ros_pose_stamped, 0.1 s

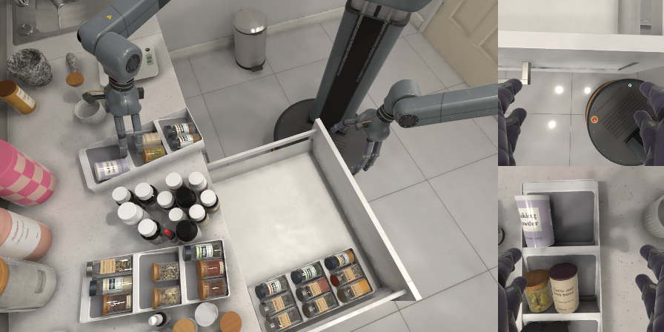R 738 -577 1010, 28 -22 -93, -62 -79 0, 151, tips 22 -88 176, 22 88 176, -22 87 176, -22 -88 176. L 399 98 844, 24 -24 -94, -70 -71 0, 151, tips 22 88 176, 22 -88 176, -22 -88 176, -22 88 176. Camera 1009 -23 1755, -39 -18 -90, -42 91 0
right_pose: {position: {x: 0.7376, y: -0.5774, z: 1.0098}, orientation: {x: 0.930, y: -0.320, z: 0.172, w: 0.059}}
right_gripper: {position: 0.1513}
right_thumb: {thumb_x: 0.0221, thumb_y: -0.0879, thumb_z: 0.1762}
right_index: {index_x: 0.0221, index_y: 0.0877, index_z: 0.1758}
right_middle: {middle_x: -0.0221, middle_y: 0.0874, middle_z: 0.1757}
right_ring: {ring_x: -0.0221, ring_y: -0.0880, ring_z: 0.1760}
left_pose: {position: {x: 0.3991, y: 0.0980, z: 0.8438}, orientation: {x: 0.911, y: -0.374, z: 0.159, w: 0.068}}
left_gripper: {position: 0.1513}
left_thumb: {thumb_x: 0.0221, thumb_y: 0.0876, thumb_z: 0.1759}
left_index: {index_x: 0.0221, index_y: -0.0877, index_z: 0.1759}
left_middle: {middle_x: -0.0221, middle_y: -0.0877, middle_z: 0.1759}
left_ring: {ring_x: -0.0221, ring_y: 0.0877, ring_z: 0.1759}

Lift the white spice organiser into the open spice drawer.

right_pose: {position: {x: 0.7303, y: -0.5537, z: 1.0240}, orientation: {x: 0.938, y: -0.323, z: 0.119, w: 0.040}}
right_gripper: {position: 0.1509}
right_thumb: {thumb_x: 0.0221, thumb_y: -0.0882, thumb_z: 0.1755}
right_index: {index_x: 0.0221, index_y: 0.0878, index_z: 0.1762}
right_middle: {middle_x: -0.0221, middle_y: 0.0875, middle_z: 0.1761}
right_ring: {ring_x: -0.0221, ring_y: -0.0872, ring_z: 0.1762}
left_pose: {position: {x: 0.3992, y: 0.0983, z: 0.8436}, orientation: {x: 0.911, y: -0.374, z: 0.159, w: 0.068}}
